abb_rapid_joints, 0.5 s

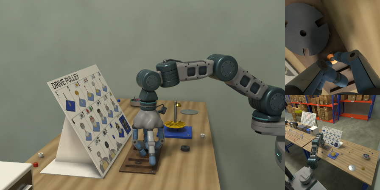R joints -7 -28 52 52 0 76 -77, 642 317 25, 0 0 -100, -38 92 0, 68, tips 0 29 121, 17 0 159, 0 116 144, -14 0 159. Torso joints 533. Base. Camera 362 1422 473, 26 -94 -21, -96 -27 1
MoveAbsJ [-7.0,-28.4,51.5,52.4,0.1,76.4,-77.0], vmax, fine, tool0;
g_MoveTo 67.9;
Set_thumb [0.0,28.7,120.6];
Set_index [17.0,0.0,159.1];
Set_middle [0.0,115.7,144.4];
Set_ring [-13.9,0.0,158.7];
Set_torso [533.5];
Set_base [0.0,0.0,0.0];

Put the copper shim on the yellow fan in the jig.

MoveAbsJ [-7.0,-28.4,51.2,52.4,0.4,76.6,-77.3], vmax, fine, tool0;
g_MoveTo 68.1;
Set_thumb [0.0,28.8,120.6];
Set_index [5.1,0.0,155.3];
Set_middle [0.0,115.3,144.5];
Set_ring [-3.9,0.0,154.8];
